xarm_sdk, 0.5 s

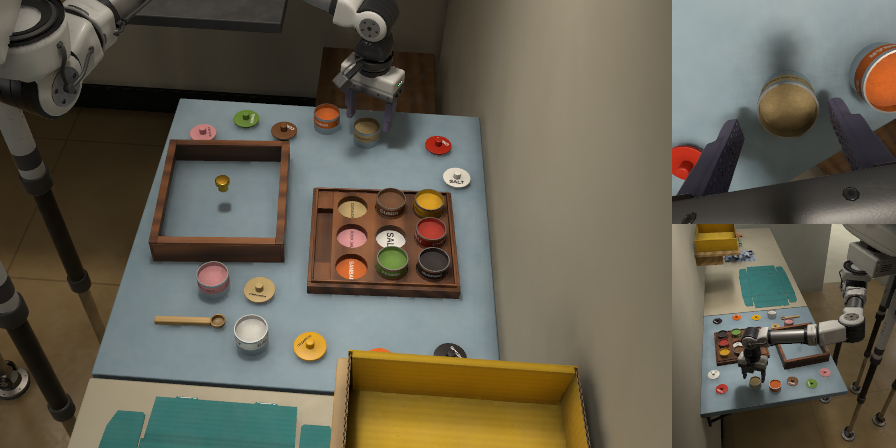R 779 150 61, 0 -1 -100, -81 59 0, 70. Base. Camera 573 -955 1026, 9 65 -75, 99 -11 2
arm.set_servo_cartesian([779.3, 149.6, 61.2, -179.9, -0.3, -126.1])
arm.set_gripper_position(539)
base.move(0.0, 0.0, 0.0)

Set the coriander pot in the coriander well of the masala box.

arm.set_servo_cartesian([776.7, 151.9, 38.1, -179.9, -0.4, -126.0])
